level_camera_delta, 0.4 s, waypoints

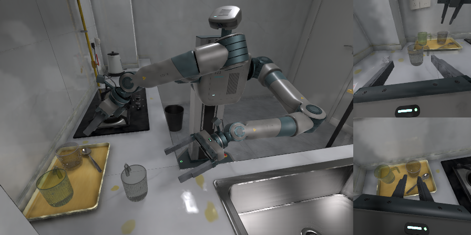R -333 387 559, -70 71 -8, 6 17 98, 34. L -8 460 449, -89 27 -36, -38 -2 92, 128. Camera 1379, 0 51 86, 100 0 0

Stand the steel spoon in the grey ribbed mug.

R495552476502541480500 L435533483501516491500
